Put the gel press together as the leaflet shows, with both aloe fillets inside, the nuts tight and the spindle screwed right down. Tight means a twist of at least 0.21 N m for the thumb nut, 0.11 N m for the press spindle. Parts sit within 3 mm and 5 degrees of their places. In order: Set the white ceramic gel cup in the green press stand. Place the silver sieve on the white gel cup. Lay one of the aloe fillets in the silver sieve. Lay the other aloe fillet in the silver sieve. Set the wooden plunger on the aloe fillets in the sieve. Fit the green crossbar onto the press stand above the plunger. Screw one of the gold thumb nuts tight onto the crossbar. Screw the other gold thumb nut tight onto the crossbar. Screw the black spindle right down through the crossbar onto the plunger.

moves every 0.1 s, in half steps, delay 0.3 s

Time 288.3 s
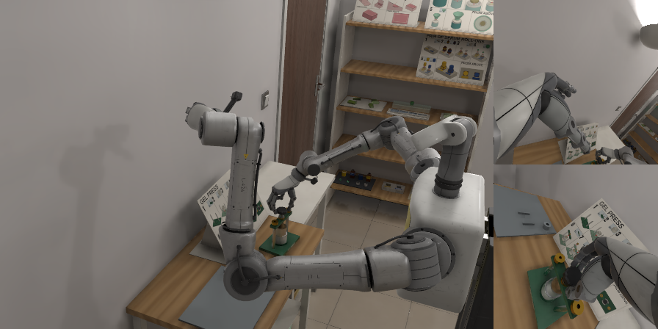C526 R545771694500600500401500483042t514521634i526580635m507580636r489544571e645679684 L485623565539545580585516450103t509510633i525388635m507387635r489387631e506688483

R501500494502586500500t502524494i499486497m500487496r500500497
R501500496502604502500t501520495i499489498m500490497r500500497
R501498496502612502500t500515497i499491499m500492498r500500497
R501498496502614500500t500512498i499493499m500494499r500501497
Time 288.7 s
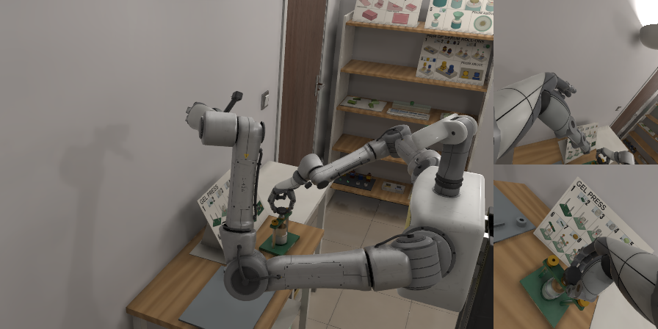C526 R545771694502600499403502526038t514524634i525579635m506578635r489544568e651688684 L486623565539545580585516450103t509510633i525388635m507387635r489387631e507688483

R501498496502612498500t500509498i499494499m500495499r500501497
R501498496502598498500t500506499i499496499m500497499r500500499
R501498496502558498500t500502500i500499500m500499500r500499501
R501498496502508498500t500501500i500501500m500501500r500499502
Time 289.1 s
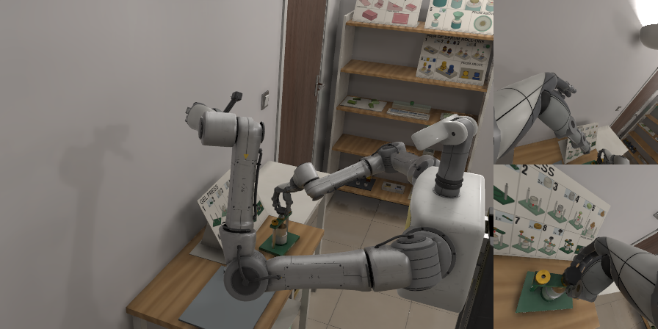C526 R545771694500600499452501588039t514523634i526578636m507578635r489544565e648703681 L485623564539545580585516450103t509510633i525388635m507387635r489387631e506688483

R502498498502456498500t500501500i500501500e523474511
R504498499500432498500t500500499i500502500m500501500
R504496499500452500500m500501500
R502496498500482502500t500497500i500504500m500504500
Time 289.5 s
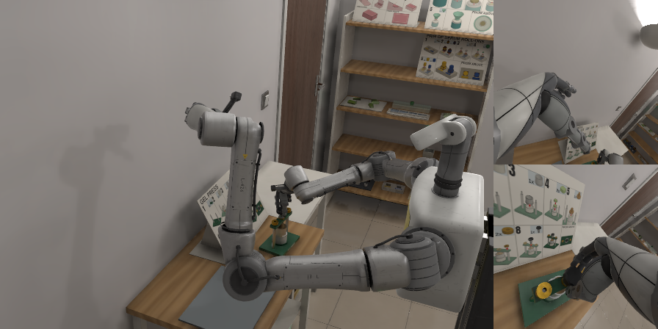C526 R544771694500600500478500598041t514522634i526579636m507579636r489544565e639711678 L485623565539545580585515450103t509510633i525388635m507387635r489387631e506688483

Rt499494500i500505500m500506500r500500502
Rm500504500r500500504
Rt500497500i500502500r500500505
hold
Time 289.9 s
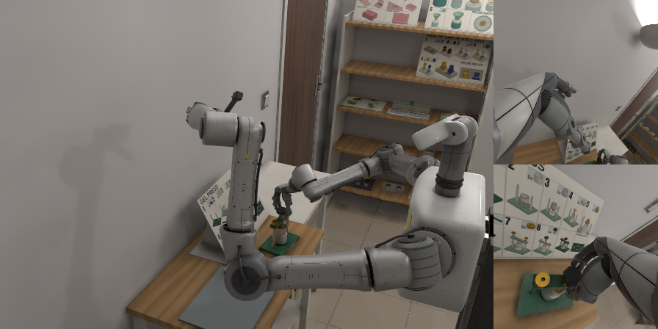C526 R545771694500600500452500588046t514520634i526582636m507582636r489544565e645705680 L485623565539545580585516450103t509510633i525388635m507387635r489387631e507688483

R504498499
Rr500500501
hold
hold
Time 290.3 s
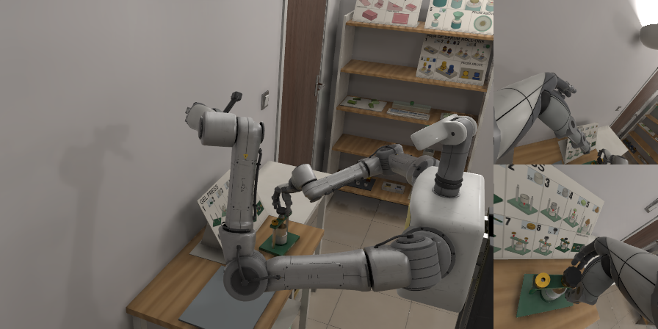C526 R545771694500600500452500588053t513516634i526585636m507585636r489544570e646705680 L485623565539545580585516450103t509510633i525388635m507387635r489387631e507688483

R498496498t500503500i499497500m500497500
Rt501505501i499495500m500494500
Ri500494500
R501496496t501504500i500494500m500494500
Rt500501500i500499500m500499500
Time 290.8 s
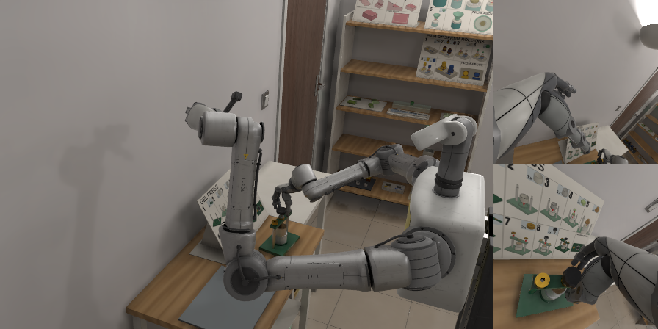C526 R544771694500600500452500588051t513517634i526584636m507584636r489544571e646705680 L485623565539545580585516450103t509510633i525388635m507387635r489387631e507688483

R500496498500502500500t501511498i499495499m500495498r500500499
R500498498500512500500t502523494i499489497m500490496r500500497
R501498496500524500500t503532490i499485496m500485495
R501496496500530500500t502529492i499487497m499487496r500500497
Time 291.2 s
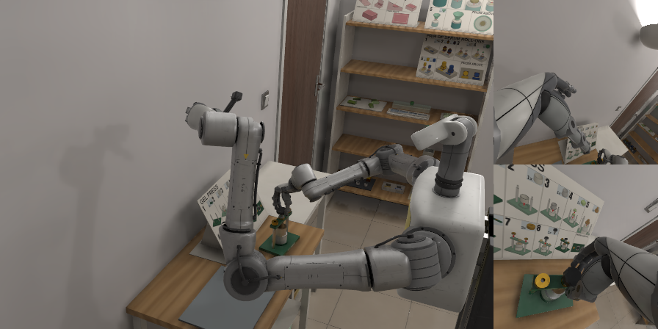C526 R544771694500600500452500588042t514520634i525579636m507579636r489544571e645705680 L485623565539545580585516450103t509510633i525388635m507387635r489387631e507688483

R500496498500532500500t502528492i498486497m499486496r500500497
R498496498500532500500t502526493i498487497m499487496r500500497
R501496496500530500500t502523494i498489498m500489497r500501497
R501496496502520498500t501520495i499491498m500491497r500501497
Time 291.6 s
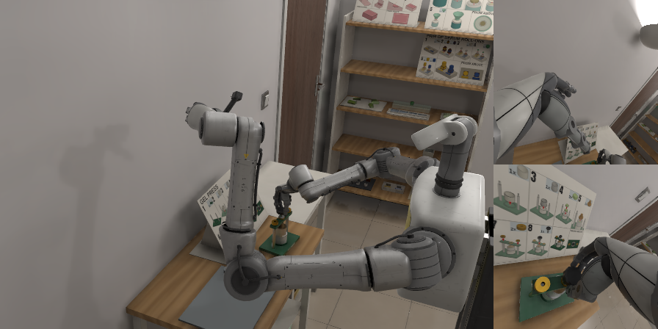C526 R545771694500600500467500595038t514523634i526578635m507577635r489544568e643708679 L485623565539545580585516450103t509510633i525388635m507387635r489387631e507688483

Rt501517497i499492499m500492498r500501497
R500496498500504500500t501515497i499493499m500493498r500501497
Rt500513497
Rt500512498i499494499m499494499r500501498
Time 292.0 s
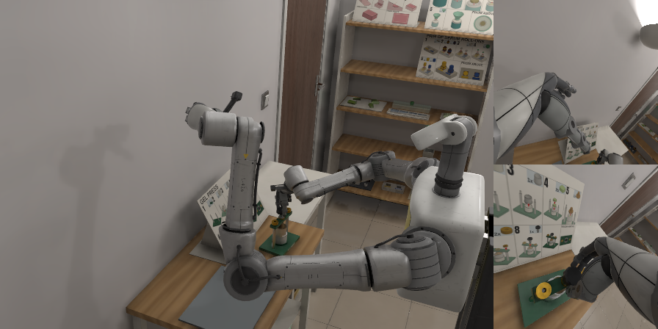C526 R544771694501600500484500599039t514523634i526578635m507577635r489545564e638711678 L485623565539545580585516450103t509510633i525388635m507387635r489387631e507688483

R501496496500502500500t500511498i499495499m499495499r500501499
R501496496500516500500t501513498m499494499r500501499
R501496496500532500500t501514497i499494499m500494498
R501496496500540500500t501514497e455512488
R499496496500538498500t501513498
